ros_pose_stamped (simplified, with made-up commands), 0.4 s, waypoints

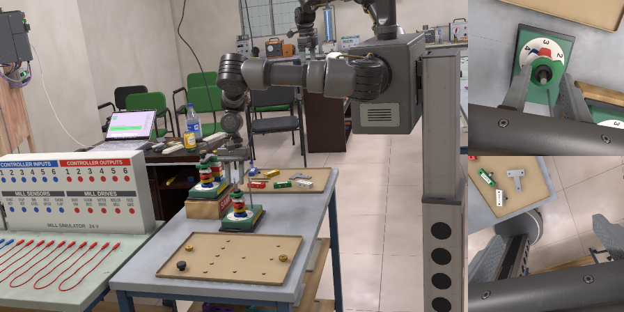R 470 -426 487, 0 0 -100, 0 -100 0, 110. L 549 213 170, -3 19 -98, 99 16 0, 36. Base. Camera -280 1692 746, 47 -84 -27, -88 -45 -12
right_pose: {position: {x: 0.4699, y: -0.4260, z: 0.4874}, orientation: {x: -1.000, y: 0.000, z: 0.001, w: 0.001}}
right_gripper: {position: 0.1100}
left_pose: {position: {x: 0.5489, y: 0.2126, z: 0.1705}, orientation: {x: -0.644, y: -0.759, z: -0.065, w: 0.074}}
left_gripper: {position: 0.0362}
base: {forward: 0.0000, left: 0.0000, turn_left: 0.000}

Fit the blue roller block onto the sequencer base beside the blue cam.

right_pose: {position: {x: 0.4693, y: -0.4254, z: 0.4881}, orientation: {x: -1.000, y: 0.000, z: 0.000, w: 0.000}}
left_pose: {position: {x: 0.5501, y: 0.2470, z: 0.2276}, orientation: {x: -0.647, y: -0.763, z: -0.004, w: 0.004}}
